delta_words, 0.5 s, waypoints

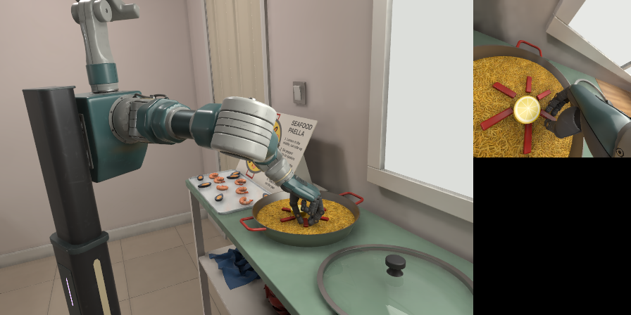R 162 433 854, 0 100 0, 99 0 -14, 11, tips 14 33 124, 23 59 125, 6 59 126, -10 42 56, -22 42 51. Base. Camera 475, -2 27 96, 100 7 0

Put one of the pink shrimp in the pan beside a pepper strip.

R left 21 up 35 away 37 ccw 6 open 29t501484500i500517500m500517500r500498506l500498505 B500500500
